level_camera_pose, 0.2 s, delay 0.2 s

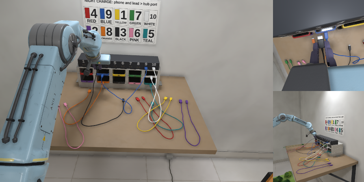R -185 452 867, -1 88 48, 100 0 1, 15. Camera 609, 3 56 83, 100 -5 0
R454613467499588548600500501015

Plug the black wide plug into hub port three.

R454613467499588548600500501000
